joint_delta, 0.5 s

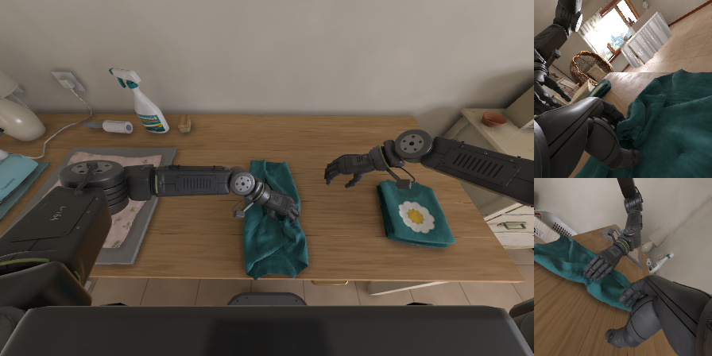R joints 76 70 -94 107 121 -45 -63, 447 -214 927, 3 15 -99, 17 97 15, 45, tips 13 10 105, 18 68 106, 3 68 105, -11 69 102, -23 70 92. L joints 66 29 -101 99 103 -33 -52, 376 -53 830, -4 -20 -98, 23 95 -20, 41, tips 13 -12 105, 18 -66 105, 4 -66 105, -10 -65 102, -24 -67 92. Torso joints 742. Base. Head 0 54. Camera 126 -1 1402, 58 0 -81, 0 -100 0

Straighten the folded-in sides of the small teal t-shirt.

R498499499499500502498501t500500500i500500500m500499500r500500500l500500500 L544489456512456502575499t500499500i500501500m500500500r500500500l499500500 T502
